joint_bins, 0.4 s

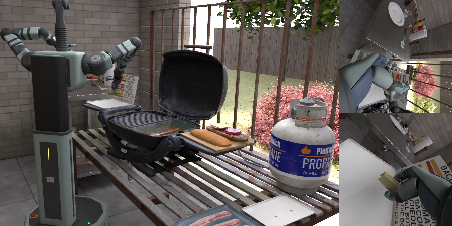R joints 125 37 32 112 16 10 -52, 525 -155 347, 3 5 -100, 87 49 5, 30, tips 13 18 104, 18 58 105, 3 62 105, -10 56 102. L joints 148 55 75 139 60 12 113, 466 116 659, 68 -73 1, -48 -43 77, 39, tips 12 -4 104, 13 -74 105, 6 -37 62, -8 -34 55. Torso joints 781. Base. Camera -1741 -946 772, 96 16 -24, 17 -99 2

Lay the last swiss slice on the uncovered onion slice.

154 141 116 167 165 165 186 92 128 128 128 128 128 128 128 128 128 128 128 128 128 128 128 128 128 128 128 124 128 128 128 128 128 128 128 128 128 128 128 128 128 128 128 128
